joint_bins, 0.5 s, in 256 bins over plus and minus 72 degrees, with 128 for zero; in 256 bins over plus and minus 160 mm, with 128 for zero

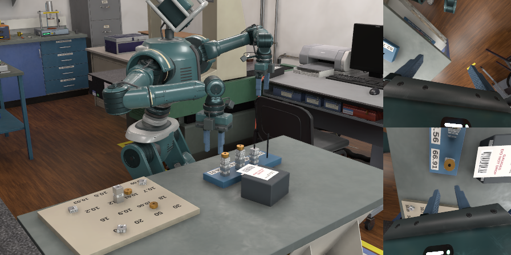R joints 70 81 -66 115 -90 96 -54, 377 -386 140, 0 0 -100, 100 -6 0, 36. L joints 109 48 -95 118 -75 92 -110, 381 169 210, 0 0 -100, 0 100 0, 110. Torso joints 406. Base. Camera 879 -1665 678, -39 86 -32, 91 41 -1

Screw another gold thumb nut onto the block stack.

124 156 116 118 132 111 59 84 129 128 128 128 129 129 128 255 125 128 128 128
